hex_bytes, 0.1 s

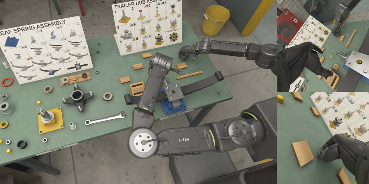R 306 975 783, 0 100 0, -75 0 66, 5, tips 13 27 105, 13 52 105, 6 37 56, -8 34 51, -18 34 46. L 129 755 534, 0 100 0, -14 0 -99, 45, tips 13 0 104, 13 -79 106, 6 -37 62, -8 -34 55, -18 -33 50. Base. Camera 988, 3 88 48, 100 -3 0

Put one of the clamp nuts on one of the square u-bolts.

8067F87E1800800800FFF80080080080080080080080080080080080080080080080080080080080080071D800800800800800800800800800800800800800800800800800800
